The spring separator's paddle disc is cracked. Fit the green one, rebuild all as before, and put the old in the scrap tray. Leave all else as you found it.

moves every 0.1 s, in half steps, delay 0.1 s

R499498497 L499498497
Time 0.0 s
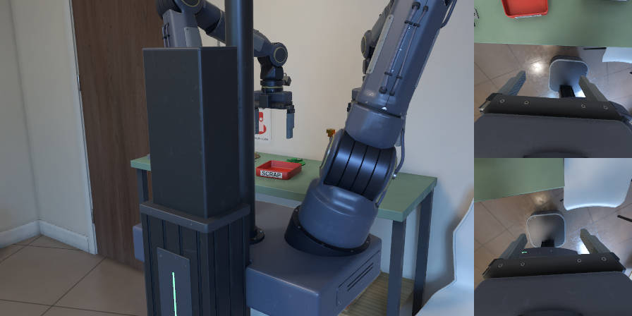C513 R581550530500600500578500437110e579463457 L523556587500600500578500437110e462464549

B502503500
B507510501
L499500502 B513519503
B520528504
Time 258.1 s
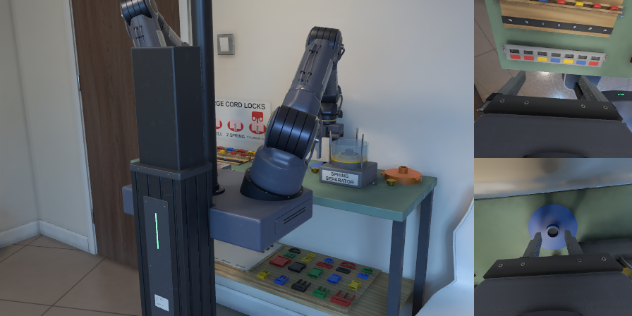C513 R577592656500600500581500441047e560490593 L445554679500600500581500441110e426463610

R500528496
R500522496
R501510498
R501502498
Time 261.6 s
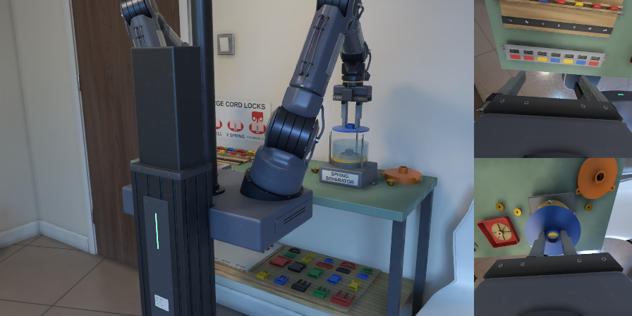C513 R588555614500600500581500442031e560464548 L445554679500600500581500441110e426463610

R499506497
R499508497
R501508498
R501508498
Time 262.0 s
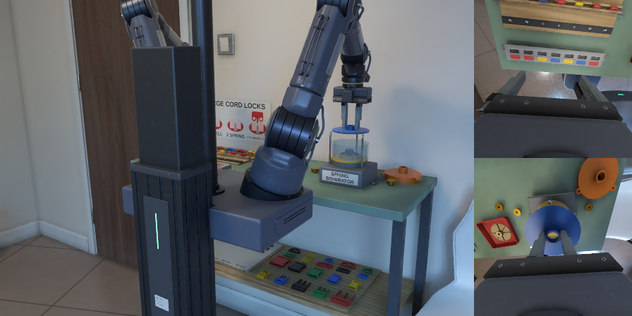C513 R588557614500600500581500442031e560465549 L445554679500600500581500441110e426463610

R499508497
R499508497
R498508499
R498510499
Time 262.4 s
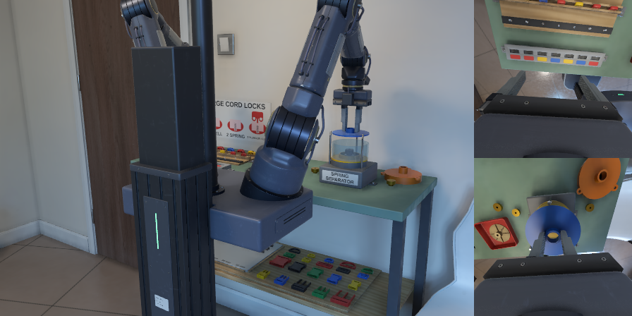C513 R588559614500600500581500442031e561465550 L445554679500600500581500441110e426463610

R499510497
R501508498
R501508498
R499508497
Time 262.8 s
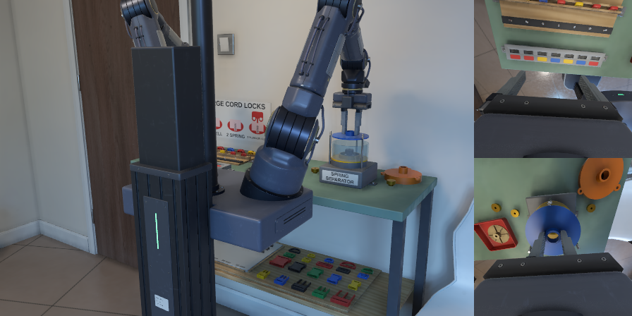C513 R588561614500600500581500442031e561465551 L445554679500600500581500441110e426463610

R499510497
R501508498
R501508498
R499508497
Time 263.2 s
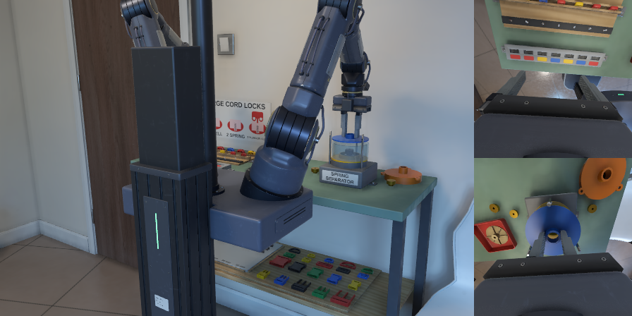C513 R588564614500600500581500442031e562466552 L445554679500600500581500441110e426463610

R499510497
R499510497
R501506498
hold
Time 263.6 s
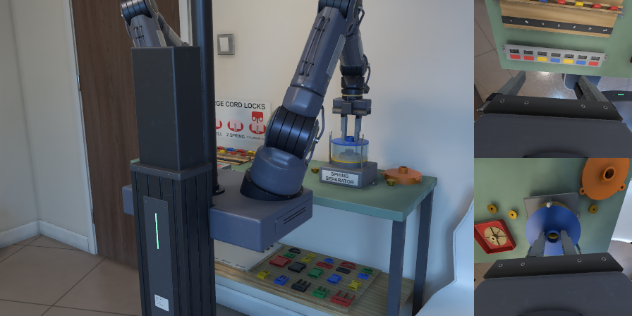C513 R588566614500600500581500442031e562466553 L445554679500600500581500441110e426463610

hold
hold
R499502497500500500516
hold
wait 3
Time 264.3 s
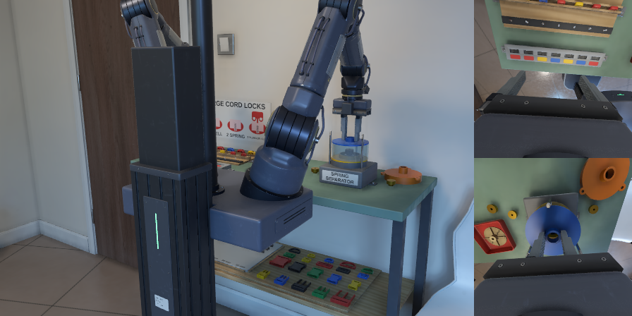C513 R588566614500600500581500442038e562466553 L445554679500600500581500441110e426463610

hold
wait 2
R501470498
R505446498500500500497
R533448498
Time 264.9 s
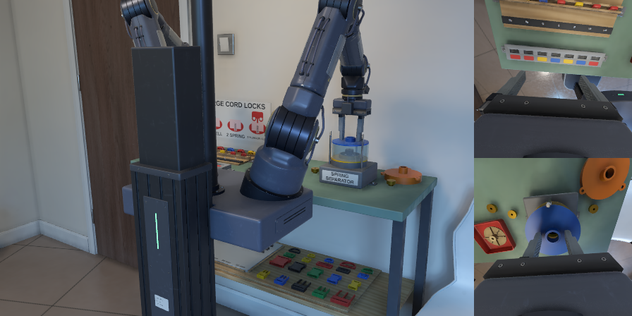C513 R588564614500600500581500442047e562466552 L445554679500600500581500441110e426463610

R565466499
R588492500
R597516499
R598534497
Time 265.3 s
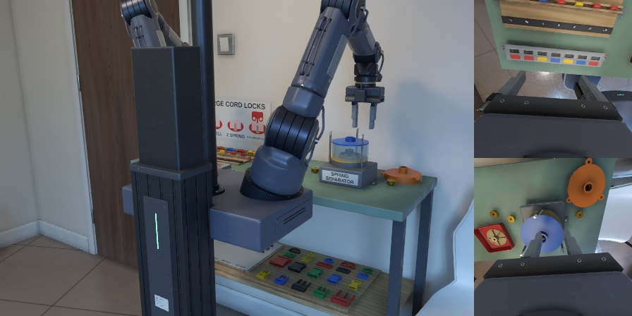C513 R600557615500600500581500442044e565467552 L445554679500600500581500441110e426463610

R595546498
R588556500
R578564498
R563574499
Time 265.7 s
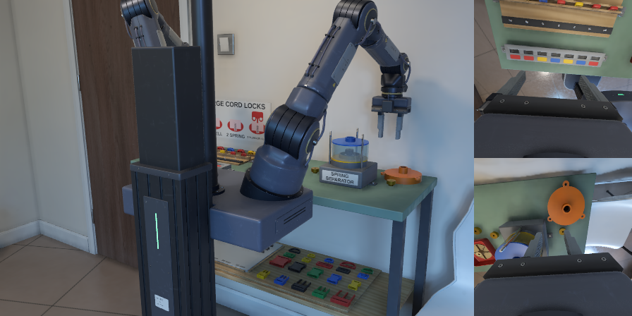C513 R621567615499600500581500442044e575476561 L445554679500600500581500441110e426463610

R548580499
R529568498
R510544497
R500520500
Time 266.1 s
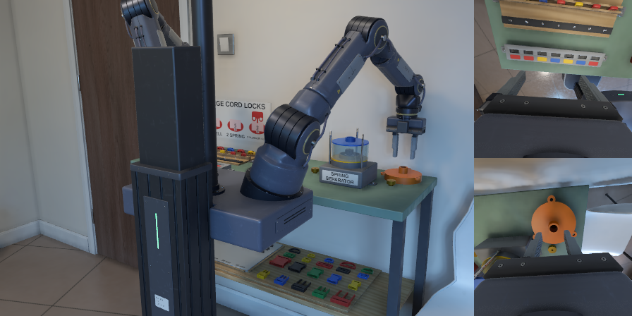C513 R632583615499600499581500442044e583486567 L446554679500600500581500441110e426463610

R498506499
hold
hold
hold
R499514497
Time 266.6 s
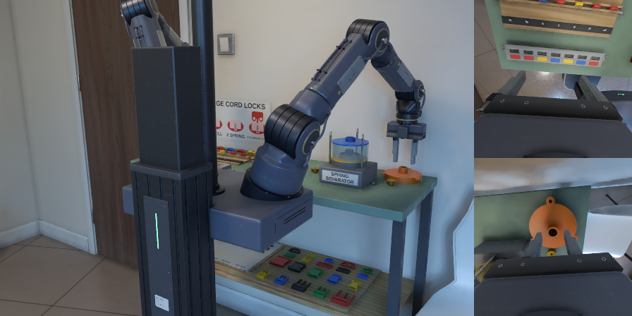C513 R632586615500600500581500442044e584487568 L445554679500600500581500441110e426463610

R499530497
R501534498
R500528500
R498514499
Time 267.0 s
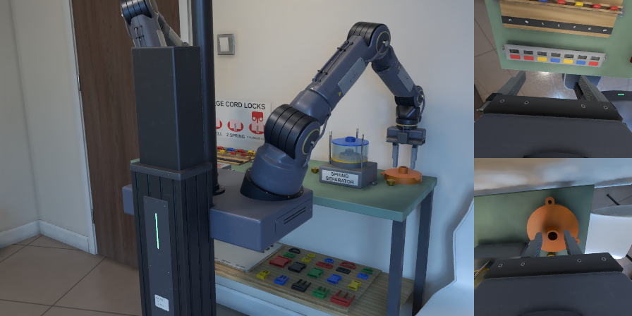C513 R632591614500600500581500442044e585489569 L445554679500600500581500441110e426463610

hold
R499498497
R501500498500500500472
hold
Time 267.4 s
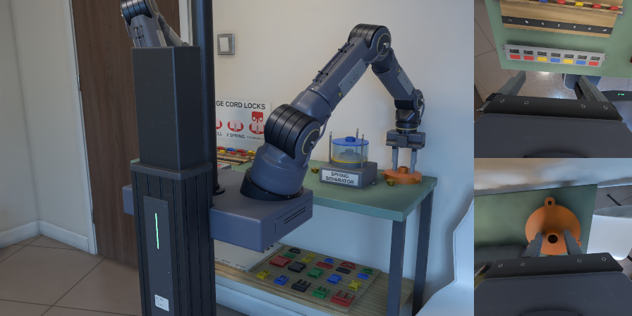C513 R632593615500600500581500442044e586490570 L445554679500600500581500441110e426463610

R498498499
hold
hold
hold
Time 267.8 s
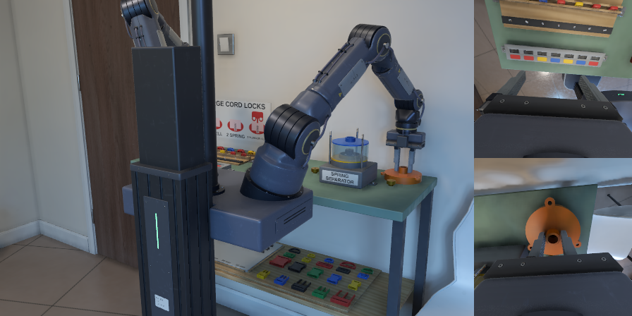C513 R632593615500600500581500442028e586490570 L445554679500600500581500441110e426463610

hold
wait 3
R501470498
R501438498
R501414498
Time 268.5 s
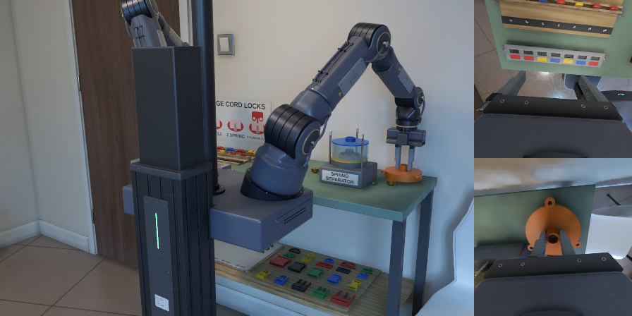C513 R632589615500600500581500442027e585489569 L446554679500600500581500441110e426463610

R494406498
R479402498
R460402499
R442406499
